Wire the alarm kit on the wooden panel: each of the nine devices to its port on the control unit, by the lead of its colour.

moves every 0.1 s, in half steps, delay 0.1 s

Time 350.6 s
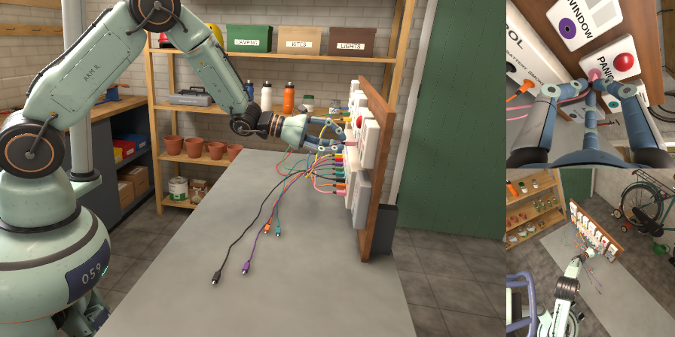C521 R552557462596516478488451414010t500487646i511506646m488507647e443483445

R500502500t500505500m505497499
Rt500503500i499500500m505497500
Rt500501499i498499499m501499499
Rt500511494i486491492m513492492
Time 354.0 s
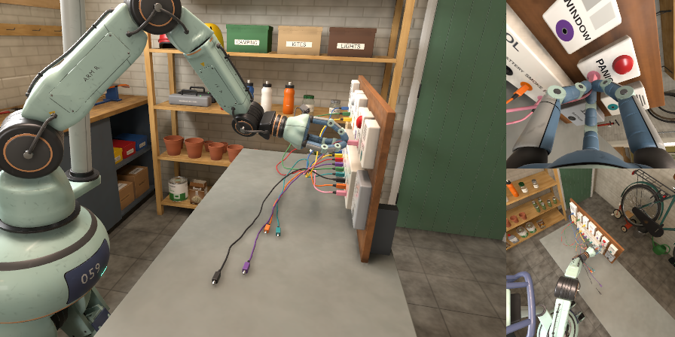C521 R554556462596515478488451414001t500493646i508506647m493505646e443484445

R503506500t500487501i509504500m490505500
R497502502t500486501i511506500m488507501
R488496504t500488502i511506501m487507502
R481482504t500496501i506503501m494503501
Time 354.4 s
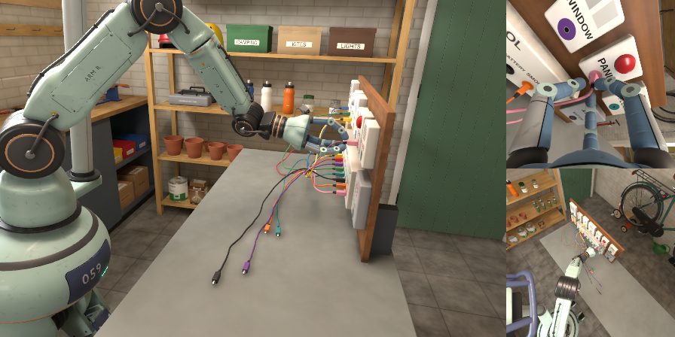C521 R553556462596516478488451414024t500479646i517510646m483510646e443483445

R477472506i501501501m499501501
R471462508t500501500m501499500
R463456506500502500500t500501500i499499500
R448456500504512502500i499499500
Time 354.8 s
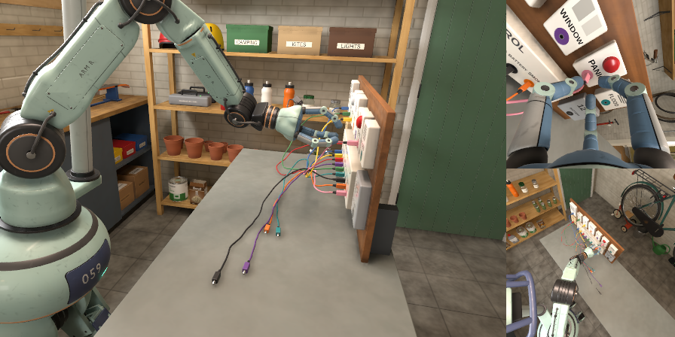C521 R546548464596516477488451414026t500479647i518511647m481511647e436477443

R434466490508522504500
R427496466510536508500
R425532445513546508500
R432552438514554510500
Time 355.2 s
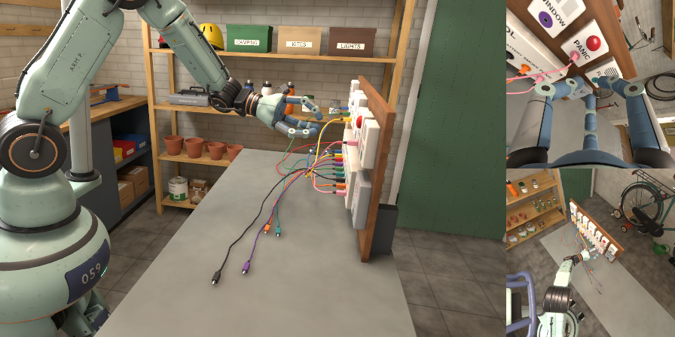C521 R530547456587523457470457415025t500479647i518510647m482510646e429472444

R439558438515556511500
R445558439518556512500
R446562437518558512500
R451560441517558510500
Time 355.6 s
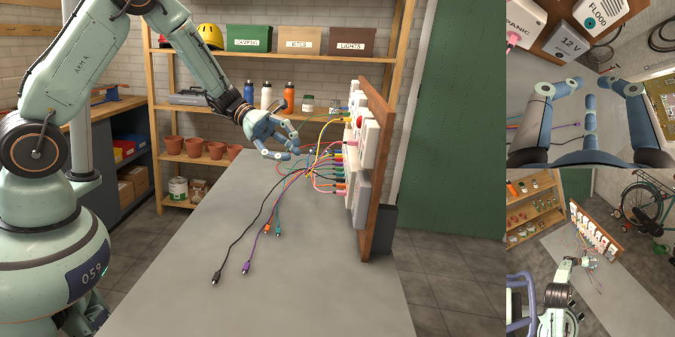C521 R517560442561537430441463428025t500479647i518510647m482510646e433476447

R454562442517558510500
R457564442515556511500
R456568441516556513500
R455574443517554510500
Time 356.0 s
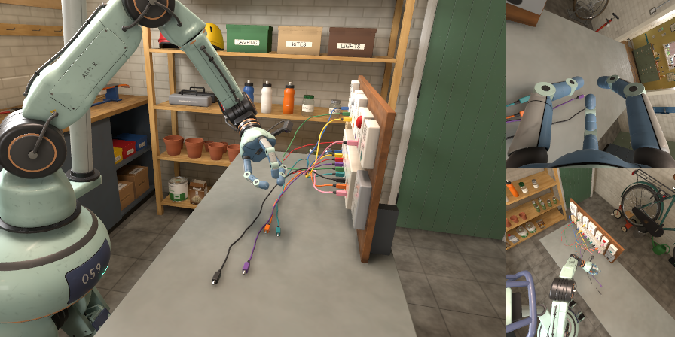C521 R506575429525550417419464454025t500479647i518510647m482510646e441482447

R458578444517552510500
R465578454514546510500
R477572467512538506500
R486568480509530506500
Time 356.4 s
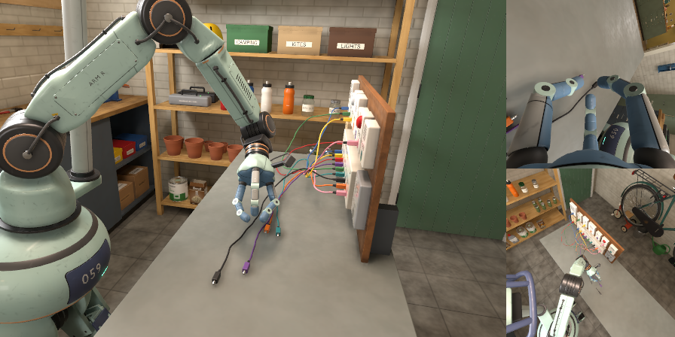C521 R498592419493560420409462480025t500479647i518510647m482510646e451491443

R494558492508522504500
R498546497504512502500
R499532498503504500500
R500516500
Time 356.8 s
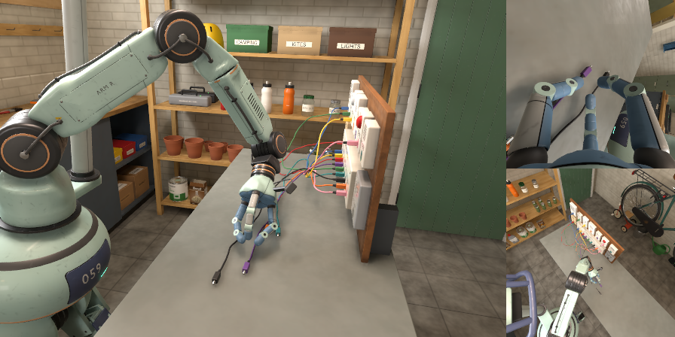C521 R497603418483562424409461489025t500479647i518510647m482510646e457498443

R500506500
R500502500500500500500
hold
hold
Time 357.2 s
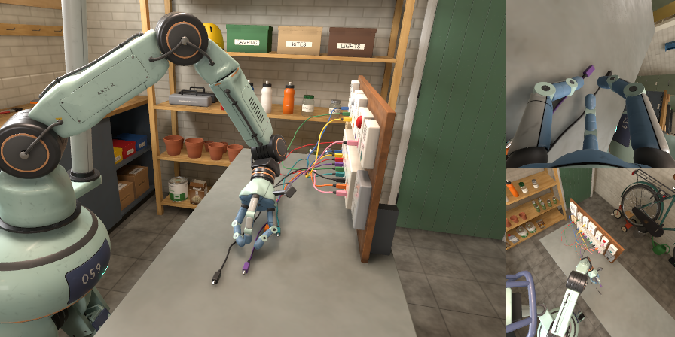C521 R497604418483562424409461489025t500479647i518510647m482510646e457498443

R500500493
R500500486
R498502477
R498506472
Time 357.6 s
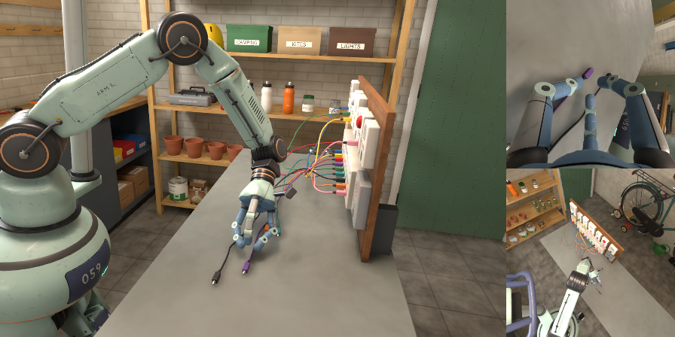C521 R497604415483562424409461489025t500479647i518510647m482510646e457498441

R497510471498500501500
R498512472
R498516477
R500520486
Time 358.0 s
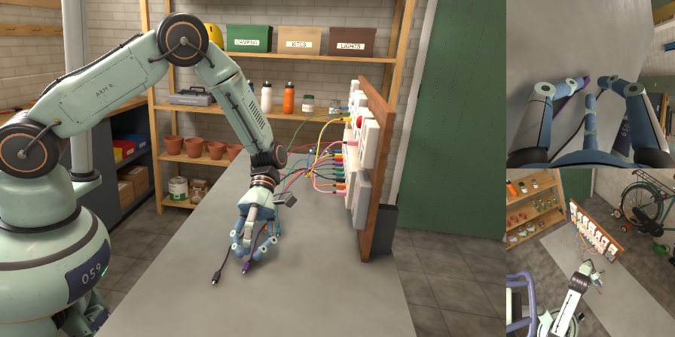C521 R496606409482562423409460489025t500479647i518510647m482510646e459499439

R500518493
R500514497
hold
hold
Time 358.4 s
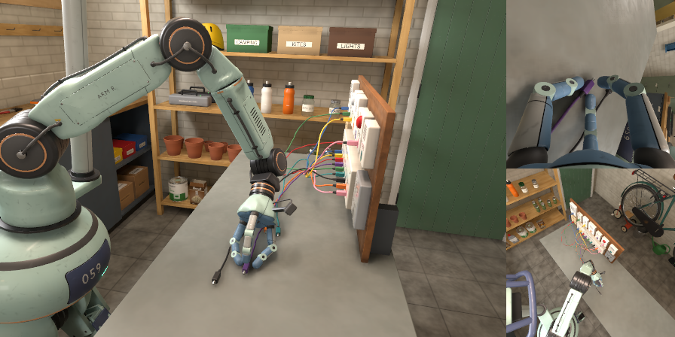C521 R497609408483562423409461489025t500480647i518510647m482510646e460501438

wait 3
R498502501t500505500i495497500m504498500
R497504500
R497504500t500505500i495497500m504498500
R497504500t500505500i495497500m504498500
Rt500505500i495497500m504498500
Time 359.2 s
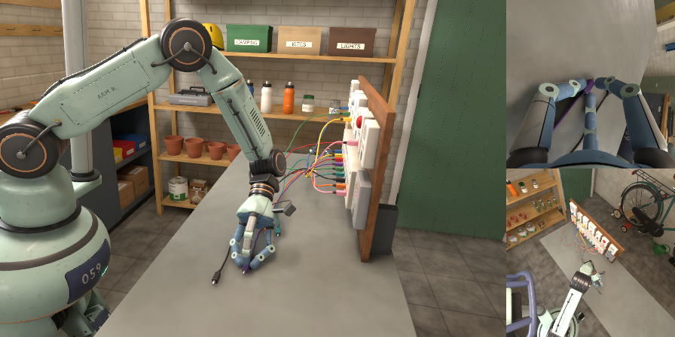C521 R496610408483562423409461489015t500485646i513507647m485508646e460501439

R500504500t500500501i495497499m502499500
R500506500t500498500i495497500m499500500
Ri495497500
Ri496498500
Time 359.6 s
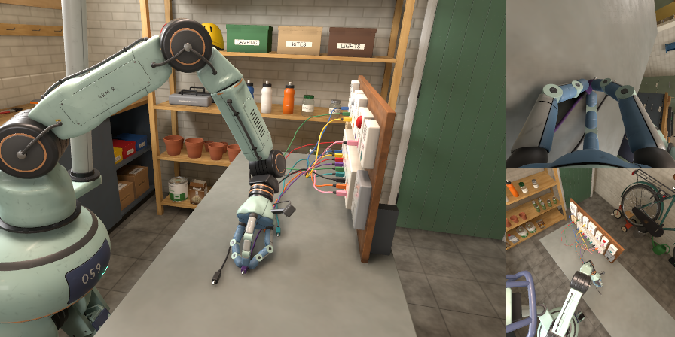C521 R496610408483562423409461489009t500488646i508504647m487509647e460501439

Rt500502500i498499498m503497499
Rt500505498i495497495m507494496
Rt500508497i491495493m511492494
hold
R500504500
hold
Rm509491494
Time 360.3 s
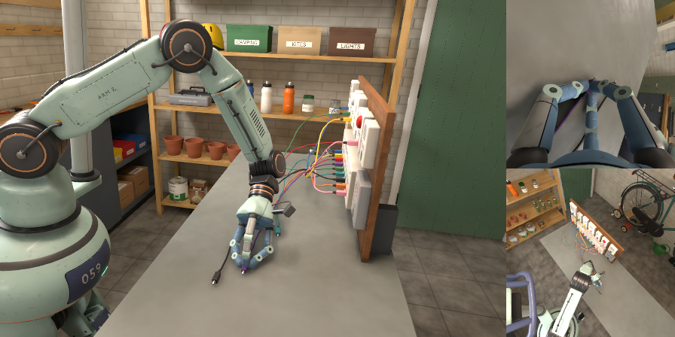C521 R496611408483561423409461489005t500489646i505503645m488509646e460501439

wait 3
R500488500
R500472500
R500452500500494500500i498498499m508492495
R502440506500486500500t500506497i501500501m506493496
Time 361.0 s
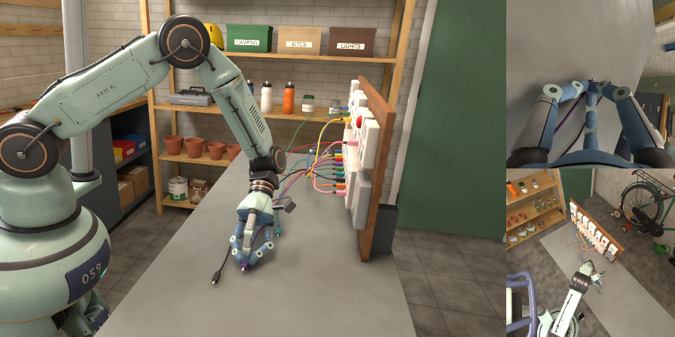C521 R496605408484562423409460487004t500488646i503502644m488508646e458497438

R504430519500480500500
R510424535500476500500
R517422552500472500500
R523420567498466501500
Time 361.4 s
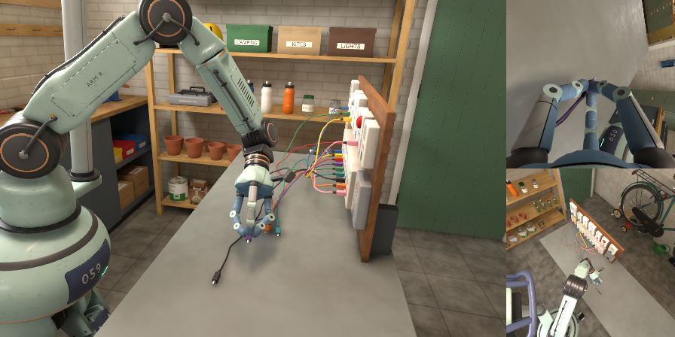C521 R499588415499562421413461471004t500488646i504502645m488508646e447485440

R524424576498462501500
R526432582500462500500
R527436584500460500500
R528438585500456500500m506492496
